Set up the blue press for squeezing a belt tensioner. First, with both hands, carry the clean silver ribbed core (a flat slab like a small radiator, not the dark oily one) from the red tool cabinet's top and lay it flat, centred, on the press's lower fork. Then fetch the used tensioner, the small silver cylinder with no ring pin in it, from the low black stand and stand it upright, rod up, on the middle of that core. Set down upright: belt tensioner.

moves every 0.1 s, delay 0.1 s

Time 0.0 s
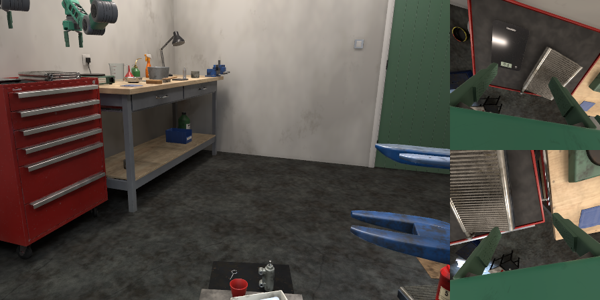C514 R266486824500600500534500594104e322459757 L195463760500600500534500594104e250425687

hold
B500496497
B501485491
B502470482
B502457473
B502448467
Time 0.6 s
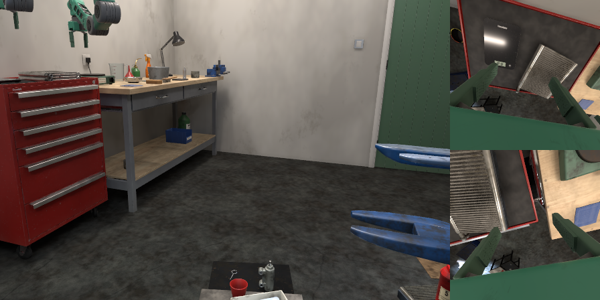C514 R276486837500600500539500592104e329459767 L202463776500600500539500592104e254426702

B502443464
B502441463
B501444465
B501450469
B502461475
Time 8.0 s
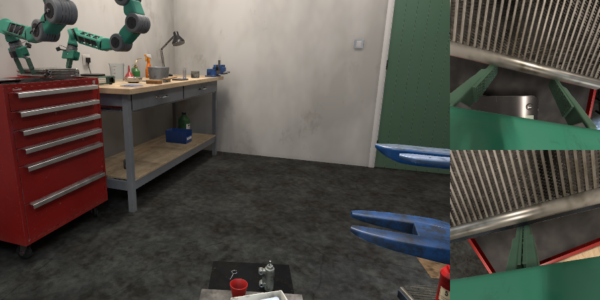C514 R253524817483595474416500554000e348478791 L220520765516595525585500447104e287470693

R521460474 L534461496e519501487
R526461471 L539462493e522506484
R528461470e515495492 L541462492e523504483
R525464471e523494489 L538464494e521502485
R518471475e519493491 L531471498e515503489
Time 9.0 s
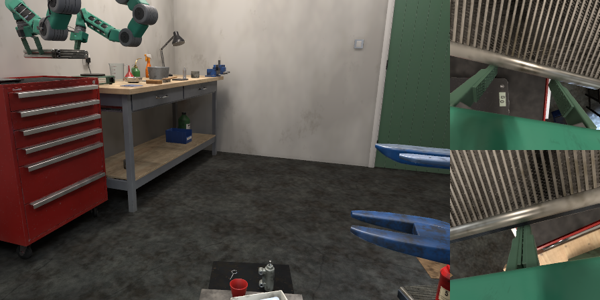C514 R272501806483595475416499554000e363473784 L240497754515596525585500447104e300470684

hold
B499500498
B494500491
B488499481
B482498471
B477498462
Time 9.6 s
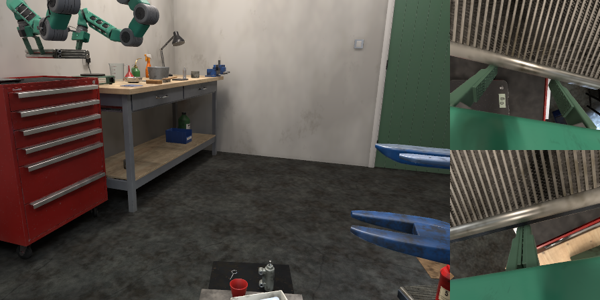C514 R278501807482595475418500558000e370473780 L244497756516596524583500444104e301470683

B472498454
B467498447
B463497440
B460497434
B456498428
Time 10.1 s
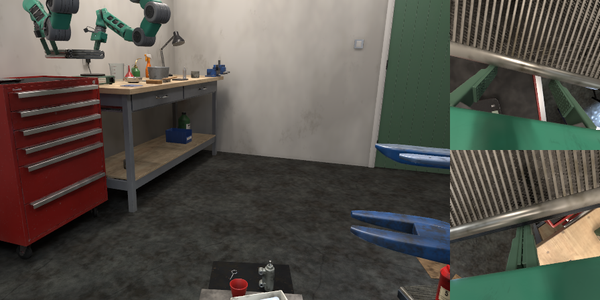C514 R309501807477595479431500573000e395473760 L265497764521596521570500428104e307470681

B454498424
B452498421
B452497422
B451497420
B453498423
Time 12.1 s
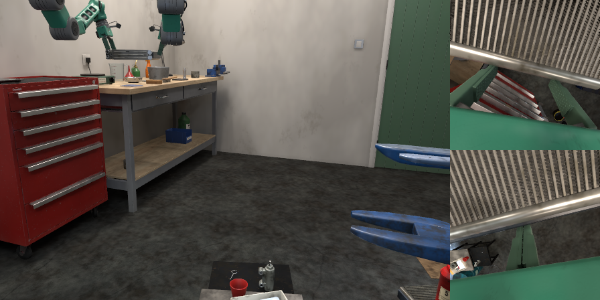C514 R407501757469595500498499600000e439473669 L346497755529596501503500400104e321470665

B499499497
B497495490
B495489481
B492483471
B488479461
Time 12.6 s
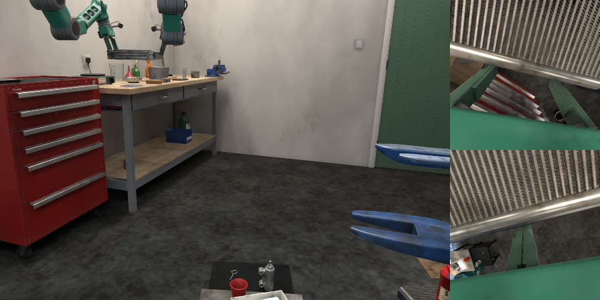C514 R413501754469595501502499600000e443473663 L352497755529596500499500400104e325470667

B485475453
B483470445
B482467439
B480464433
B478462429
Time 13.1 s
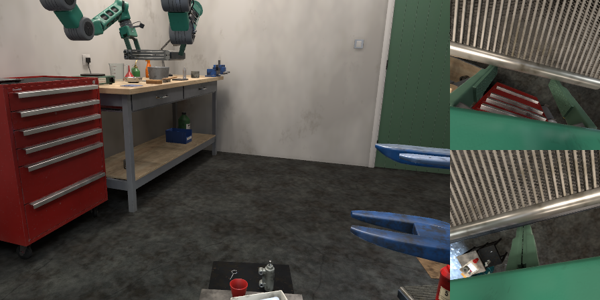C514 R446501736470595507523499597000e457473640 L387497749529596494479500402104e343469669

B476460425
B475459423
B475458421
B475458421
B475458421
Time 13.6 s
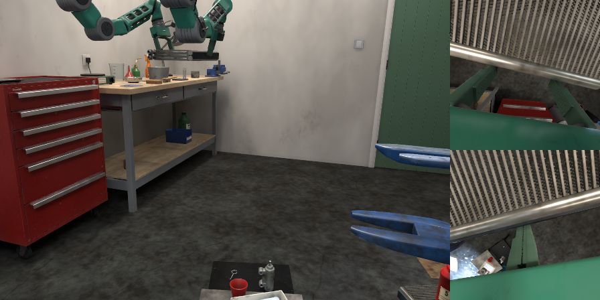C514 R485501699474595516550499587000e467473604 L431497729526596486452500413104e366469665

B476460424
B478463429
B480465434
B482467439
B484471446
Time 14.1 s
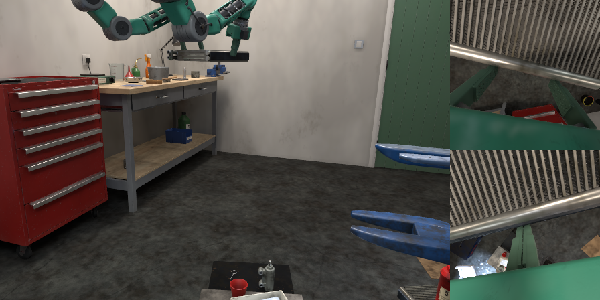C514 R510501656479595522572499570000e467473570 L467497699521596479429500429104e386469656

B486475453
B489480463
B491485472
B494489481
B497494490
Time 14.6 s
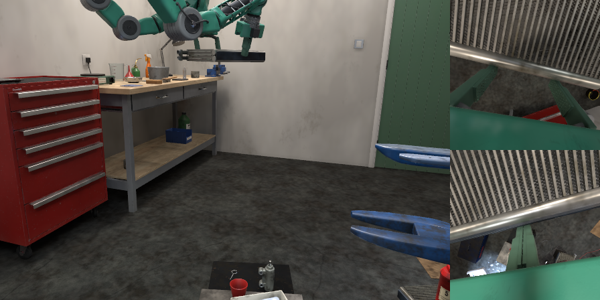C514 R518501630483595525581499558000e464473553 L482497679517596476420500441104e395469649

hold
hold
hold
hold
hold
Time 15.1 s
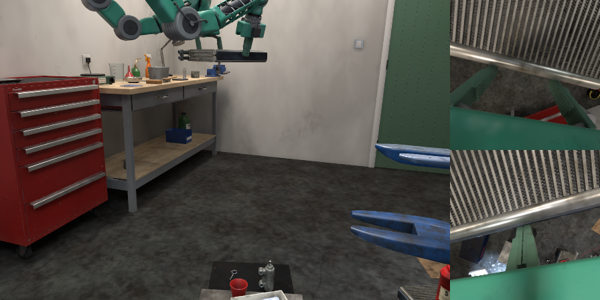C514 R519501628483595525582499557000e463473553 L483497678517596476419500441104e395470649

B501499497
B503495490
B506489481
B509483471
B511478461
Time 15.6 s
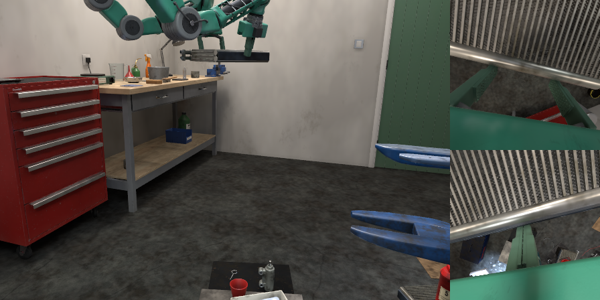C514 R523501623484595526584499554000e465473549 L489497674516596476417500445104e402470649

B513473453
B516469445
B518465438
B519461432
B520459427
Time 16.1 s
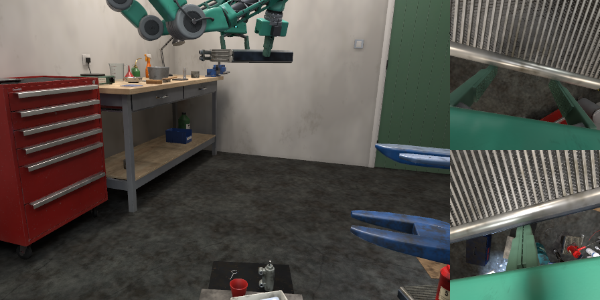C514 R542501594490595529593499536000e470473532 L519497651511596473407500463104e430470643

B520457424
B521456423
B522455421
B521455422
B520456423
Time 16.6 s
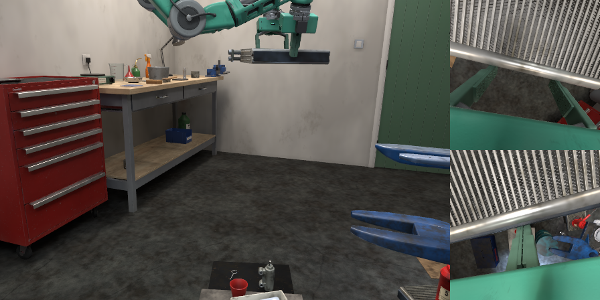C514 R557501547499595531600499507000e470473508 L552497608502596471400500492104e465469626

B520457425
B520460429
B518463435
B517467440
B515471447
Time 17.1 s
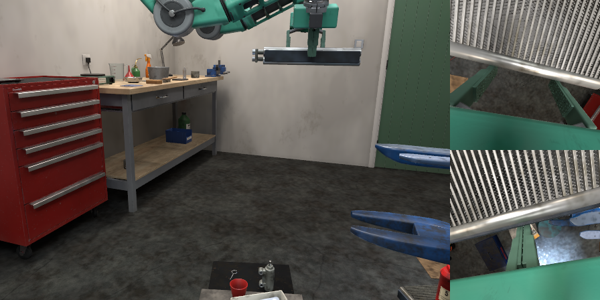C514 R558501501507595530598499479000e465473488 L570497561494596471402500519104e491469603

B513475455
B511479463
B508485473
B505490483
B502496492
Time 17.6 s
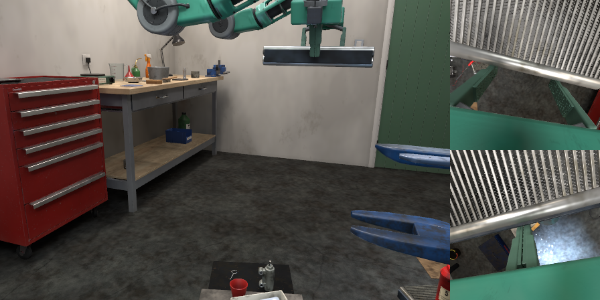C514 R554501477511595528594499465000e460473479 L574497534490596472406500533104e500469590

hold
hold
hold
hold
hold
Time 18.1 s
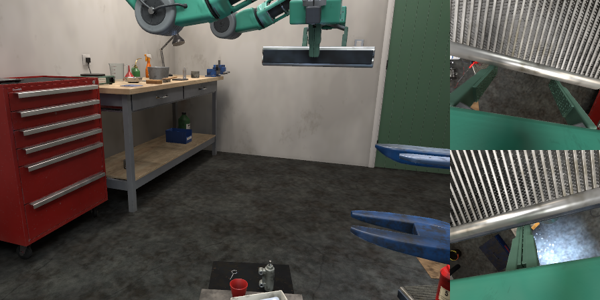C514 R553501476511595528594499465000e460473479 L574497534490596472406500534104e501470590

R503497513 L495497488
R503499513e502505500 L495499488e501507500
R503503513e502509500 L495503488e501511500
R503506513e502513499 L495506488e501515499
R503509513e502516500 L495510488e501518500
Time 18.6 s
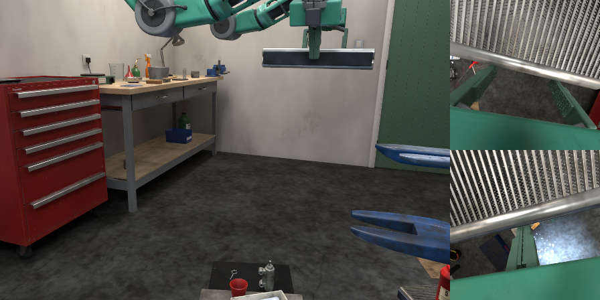C514 R553503476511595528594499465000e460476479 L574500534490596472406500534104e501472590

R503512513e502519500 L495513488e501521500
R503516513e502521500 L495516488e501523500
R503519513e501523500 L495519488e500525500
R503522513e500525500 L495523488e500527500
R503521512e501526500 L495522488e500528500
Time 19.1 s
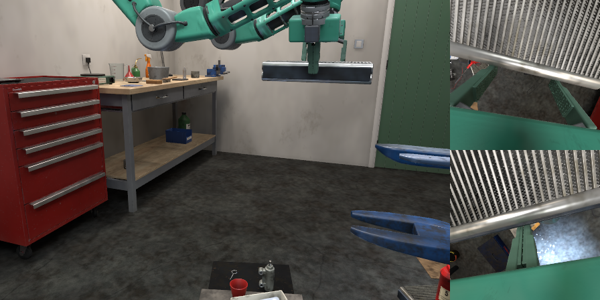C514 R553514476511595528594499465000e460486479 L574510534490596472406500534104e500483590

R503521512e501526500 L495521488e501528500
R503519512e502526500 L495519488e501527500
R503520512e501526500 L495520488e501528500
R503519513e502526500 L495519488e501527500
R503518512e502525500 L495518488e501527499
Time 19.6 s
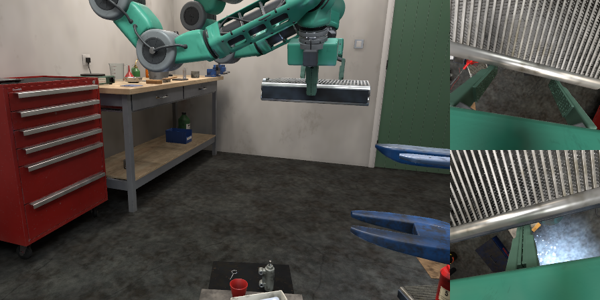C514 R553527476511595529594500465000e459498479 L574523534490596472406500534104e500495590

R503518512e502525500 L495518488e501526499
R503519512e502525500 L495519488e501527500
R503519512e502525500 L495519488e501527499
R503519512e502525500 L495519488e501527499
R503520512e501526500 L496520488e501527499
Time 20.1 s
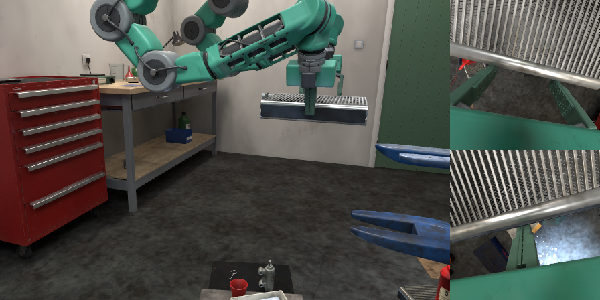C514 R553539476511595529594500465000e460511479 L574535534490596472406500534104e500508590

R503519513e502526500 L495519488e501527499
R503518513e502525499 L495519488e501527499
R504519512e502525500 L495519488e501526500
R503519512e502525500 L495519487e501526499
R503519512e501525500 L495518488e501526499
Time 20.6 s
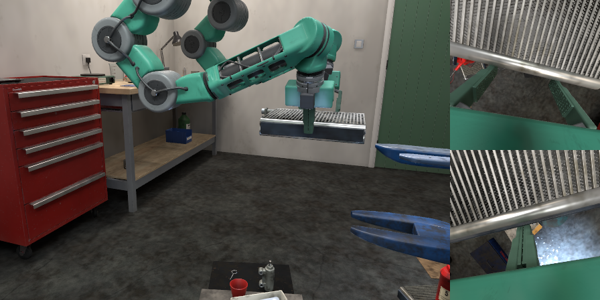C514 R553551476511595528594500465000e460523479 L574548534490596472406500534104e500520590

R503517513e502524500 L496517488e502526499
R503519513e502525500 L496519488e501526499
R503517512e502524500 L495517488e501526499
R503518512e502524500 L495518488e501526500
R503519512e502525500 L495519488e501526500
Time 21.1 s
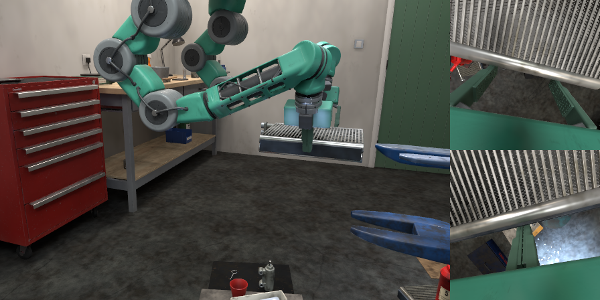C514 R553562476511595529594500465000e460535479 L574559534490596472406500534104e500532590

R503518512e502525500 L495518488e501526499
R503517512e502524499 L495517488e501525499
R504518512e502524500 L496517488e501525499
R504518512e502524500 L496518488e501525499
R503517512e502523500 L495517488e501525499
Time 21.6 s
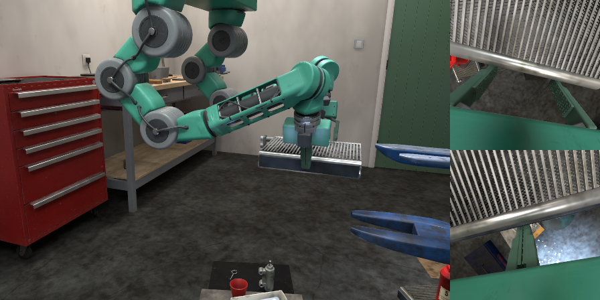C514 R553574476511595529594500465000e460546479 L574571534490596472406500534104e500543590

R503516512e501522500 L495516488e501524499
R503518512e501523500 L495517488e501524499
R503518512e501523500 L496517488e501524499
R503517513e502523500 L496517488e501524499
R503515512e502522500 L495515488e501524499
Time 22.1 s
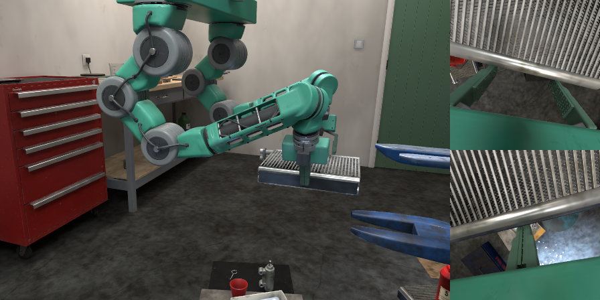C514 R553586476511595529594500465000e459557479 L574582534490596472406500534104e500554590

R503516512e502523500 L495516488e501524500
R503516512e502523500 L495516488e501524499
R503516512e502522500 L495516488e501524499
R504514512e502521499 L496513488e502523499
R504511512e503519499 L496510488e502521499
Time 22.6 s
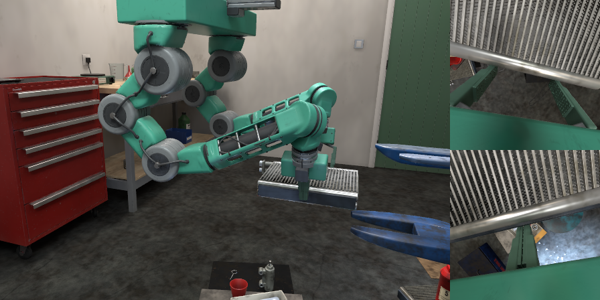C514 R553596476511595529594500465000e460568479 L574592534490596472406500534104e500565590

R503507512e503516499 L496507488e503518499
R503503512e502511499 L495504488e502513499
R503500513e502507500 Le501507500
hold
hold
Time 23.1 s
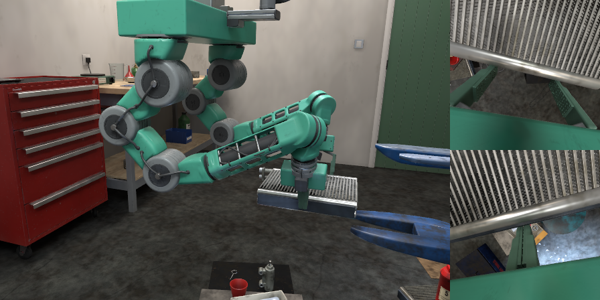C514 R553600476511595528594500465000e460572479 L574597534490596472406500534104e501569590

hold
R510496510 L502497485
R517496507 L509497483
R530497503 L522498479
R540497500 L533498475
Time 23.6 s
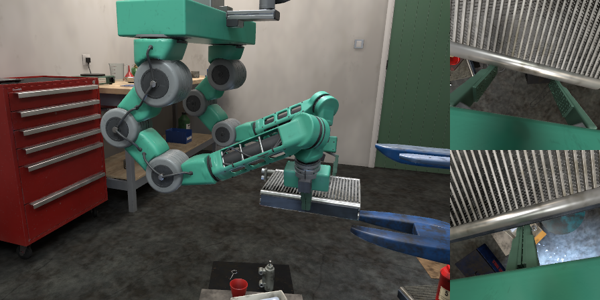C514 R558601474511595529594500465000e465572478 L579597532490596472406500534104e505569588

R547498497 L540499472
R549498496 L542498472
R549499497 L541498472
R548499497 L540499472
R546498497 L539498472
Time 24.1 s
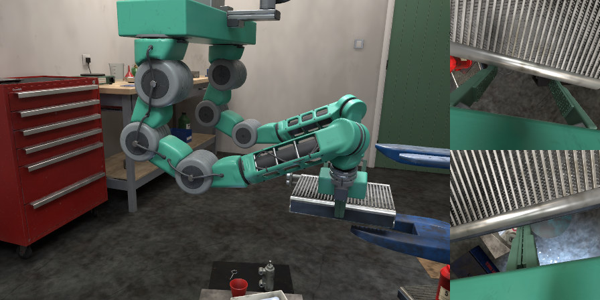C514 R580603467511595529594500465000e486570472 L601600524490595472406500534104e525567579

R546498497 L538498472
R546498497 L537498473
R545498498 L537499473
R545498498 L537498473495501501500
R545499498 L537498473
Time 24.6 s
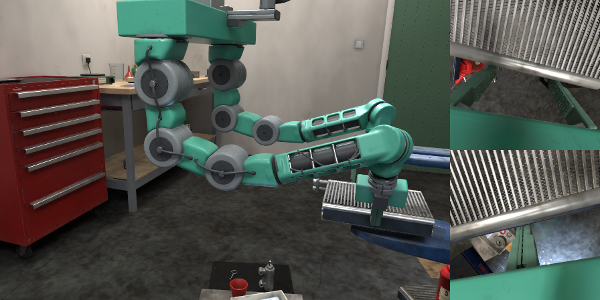C514 R600605459511595529594500465000e505564466 L621602516489595472406500535104e544561571

R543499498 L535498473
R539499499 L531500475
R530501502 L521502478
R520505506 L511505482
R511508510 L502508485
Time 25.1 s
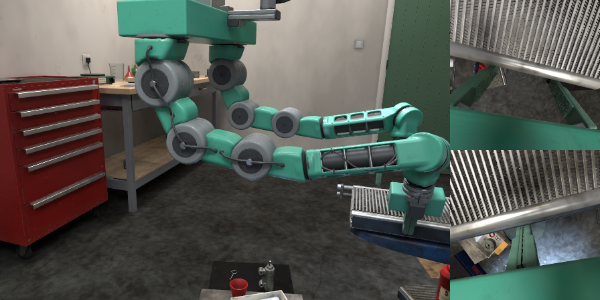C514 R616608453511595530594500465000e518556462 L637604511490595471406500535104e557554566

R505508512 L497508487
R504504512 L495505488
R505502512 L496502487
hold
L495501488
